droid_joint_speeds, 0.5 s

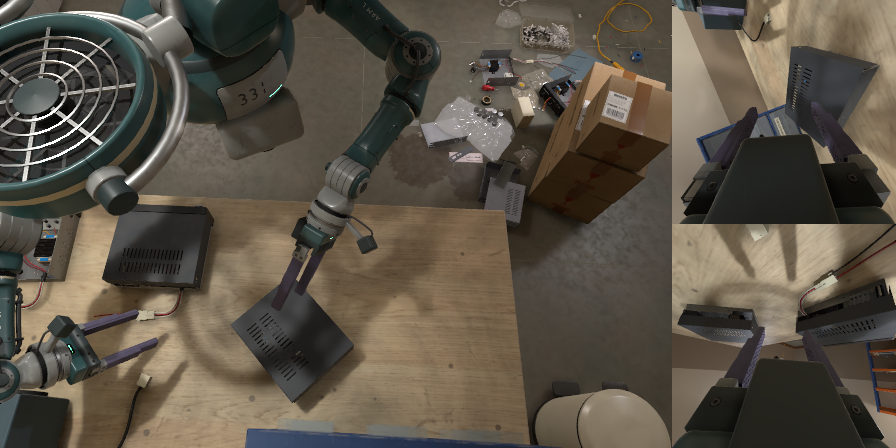R joints -2 66 7 60 -74 104 -117, 220 -387 116, 1 71 -71, -100 2 0, 56. L joints 77 14 -100 90 -111 24 99, 365 -150 164, 21 -77 -60, -15 58 -80, 79. Torso joints 646. Camera 582 -228 935, -31 27 -91, 67 74 -1

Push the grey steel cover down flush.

done
